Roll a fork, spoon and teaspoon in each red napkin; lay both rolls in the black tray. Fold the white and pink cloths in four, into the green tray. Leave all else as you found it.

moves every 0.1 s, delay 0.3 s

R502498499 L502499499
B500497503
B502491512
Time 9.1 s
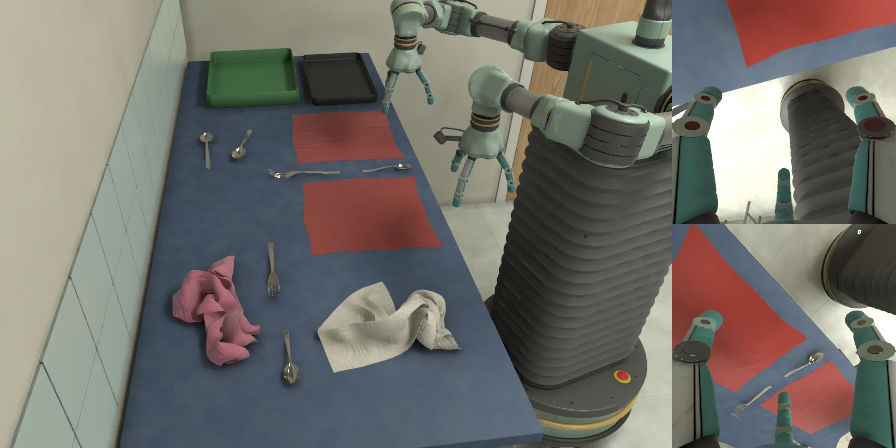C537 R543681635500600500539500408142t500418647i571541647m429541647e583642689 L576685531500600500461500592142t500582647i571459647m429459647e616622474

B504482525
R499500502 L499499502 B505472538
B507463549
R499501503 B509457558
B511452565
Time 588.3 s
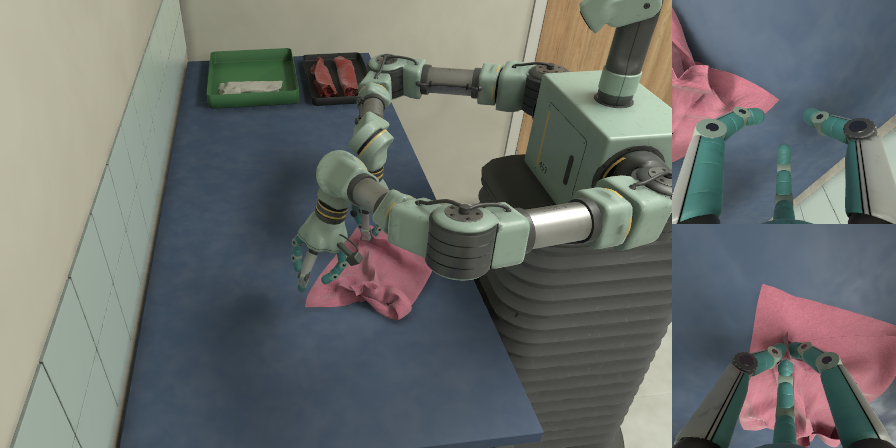C537 R515710520500600500576500435002t500496648i508509649m491507647e530644588 L486696468475597495466487407051t500533647i529483647m471483647e543631415

L521484502501504493500
L518487502500504494500
L511492501500502496500
hold
hold
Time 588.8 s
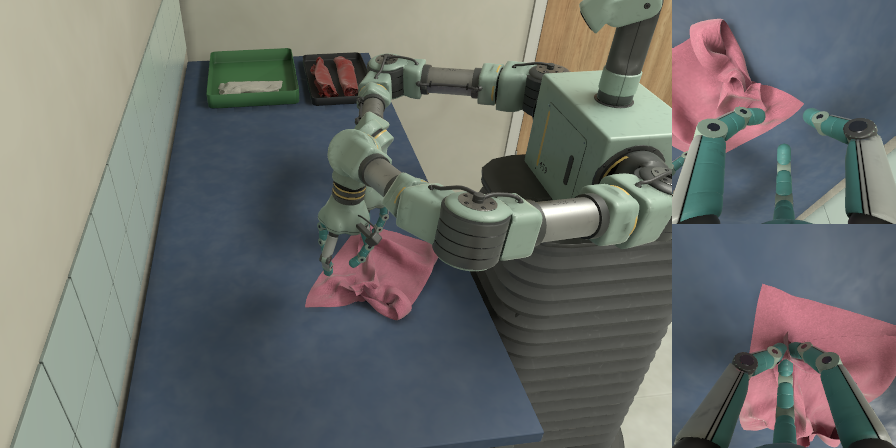C537 R515710520500600500576500435002t500496648i508509649m491507647e530644588 L499687469488599499456493410050t500533647i528484647m471483647e545624412

hold
L502500500500502500500t500495500i495503500m505503500
L504501500500503500500
L505503500500504499500t500495500i495503500m505503500
L505504500500504499500t500499499i498501499m502501499
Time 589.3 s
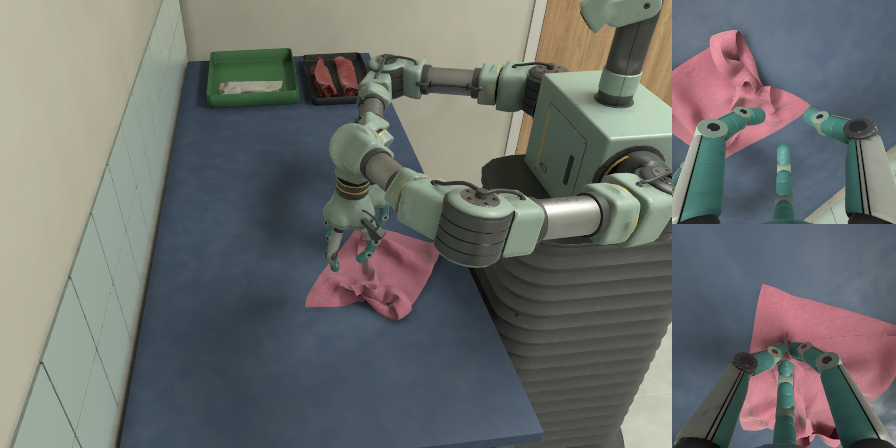C537 R515710520500600500576500435002t500496648i508509649m491507647e530644588 L501685470491600499454495411050t500533647i528484647m471484647e546623412

L505504500500505499500t500493498i492504497m508505497
L505504500500506499500t500497500i498501500m502501500
L506505500500506499500t500495499i494504498m507504498
L507505500500506499500t500501501i502499501m498499501
L508506501500507499500
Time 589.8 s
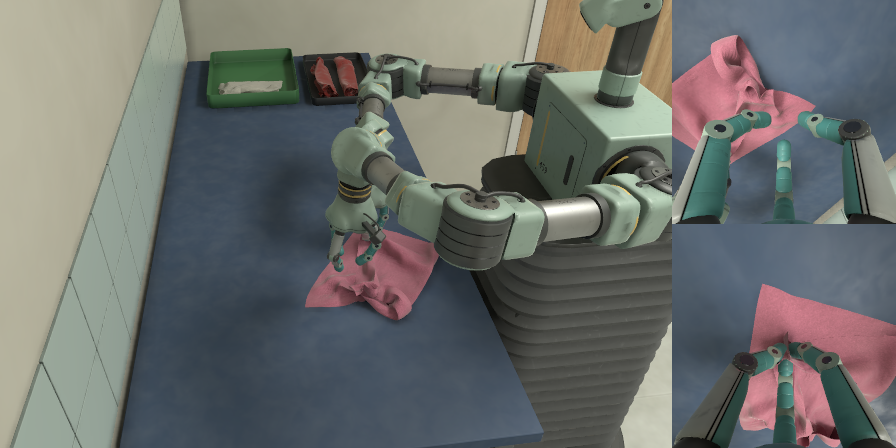C537 R515710520500600500576500435002t500496648i508509649m491507647e530644588 L503688470493600499447496415030t500524646i520489645m480489645e546624412

L508506501500508498500
L508507501500509498500
L508507501500509498500
L508508501500508499500
L508507501500508499500
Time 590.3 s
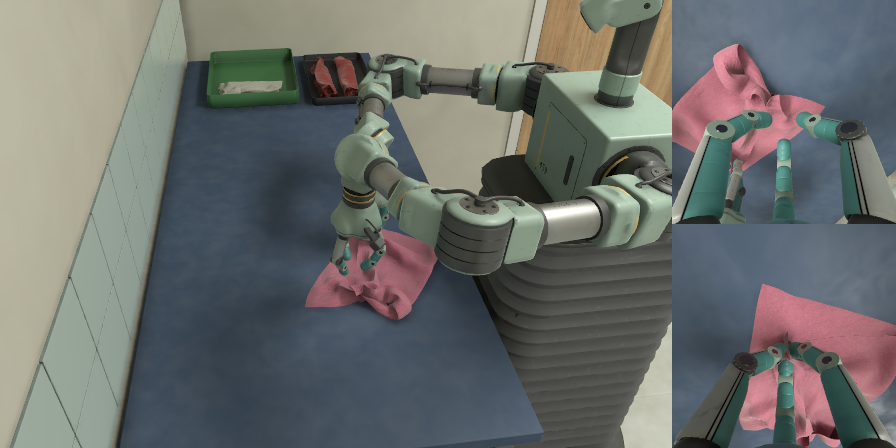C537 R515710520500600500576500435002t500496648i508509649m491507647e530644588 L506691470495600500439497421033t500525646i521488646m479488646e546625411

L508507501500508499500
L507506501500508498500
L507505500499507498500
L506504500499506499500
L506504501500505499500
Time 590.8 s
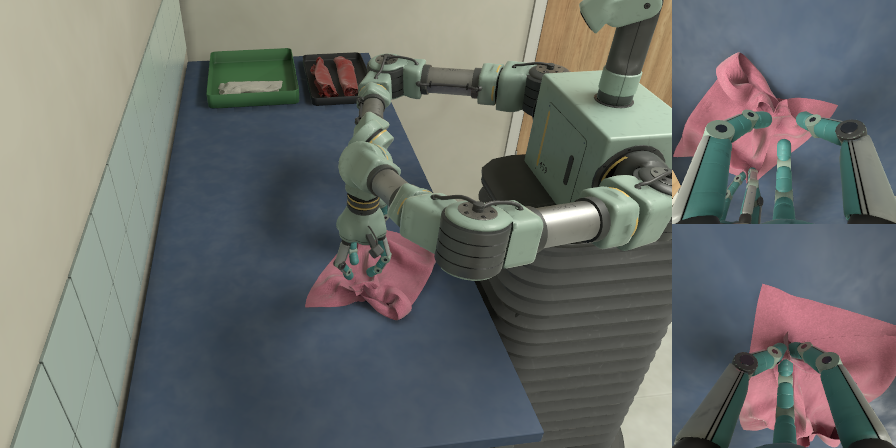C537 R515710520500600500576500435002t500496648i508509649m491507647e530644588 L509695471497600501428498430033t500525646i521488646m478488646e546627410

L505504501500504499500
L505503501500504499500
L504503500500504500500
hold
hold
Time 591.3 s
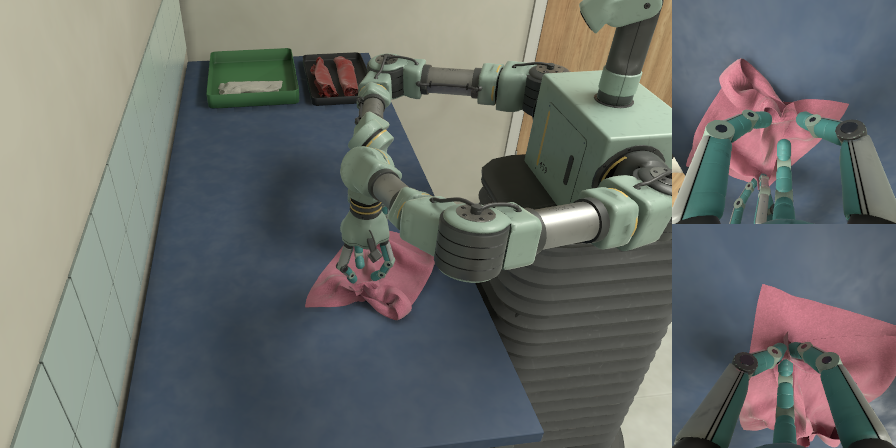C537 R515710520500600500576500435002t500496648i508509649m491507647e530644588 L511697471499600500423500437033t500525646i521488646m478488646e546628410

hold
L501504500
L500510500
L500517500
L499519499
L499519499
